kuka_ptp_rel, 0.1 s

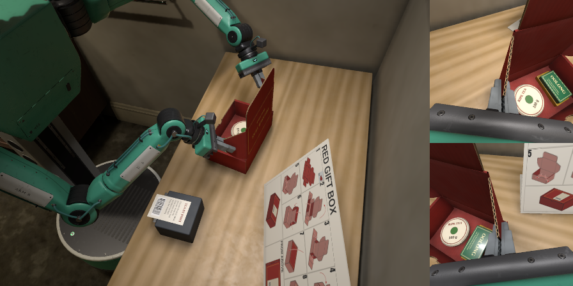R joints 35 -6 -43 93 6 -76 19, 656 132 154, 65 36 -67, 50 -87 1, 2. L joints 88 71 -108 95 108 -23 -28, 674 403 154, 61 -44 -65, -59 -81 -1, 2. Torso joints 651. Base. Camera 891 -355 905, -31 52 -80, 91 41 -8

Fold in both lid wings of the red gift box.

R: PTP_REL {A1 -0.53, A2 -1.19, A3 -0.53, A4 -0.14, A5 -3.80, A6 -0.88, A7 3.05}
R: GRIP(0.2)
L: PTP_REL {A1 1.40, A2 0.10, A3 -1.86, A4 1.94, A5 -11.48, A6 1.10, A7 13.66}
L: GRIP(0.0)
SET_torso({t1 -1.1})
